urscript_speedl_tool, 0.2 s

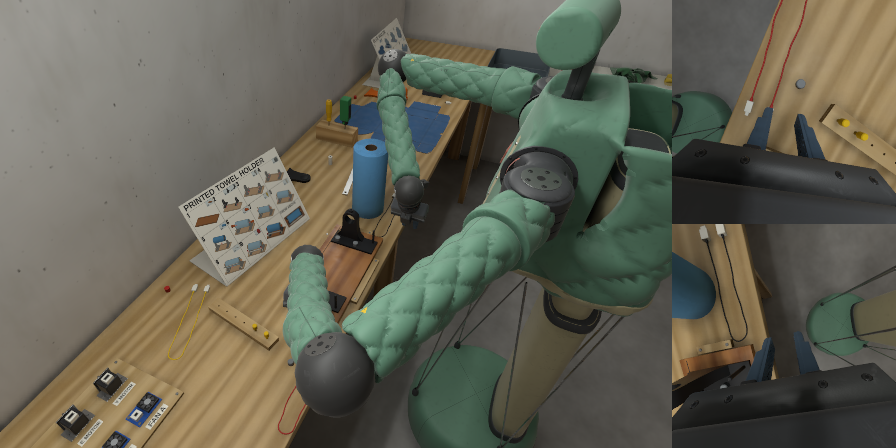R 244 975 1091, 16 93 34, 91 0 -43, 29. L -93 1013 700, -7 94 -33, -97 0 22, 32. Base. Camera 1098, 0 67 75, 100 1 0

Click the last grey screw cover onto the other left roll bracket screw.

speedl(in_tool([-0.002, 0.001, -0.001, 0.00, 0.00, 0.00]), a=5) # right
rq_move(189) # right
speedl(in_tool([0.124, 0.059, 0.126, 0.03, -0.02, -0.07]), a=5) # left
rq_move(181) # left
set_base([0.000, 0.000, 0.00])
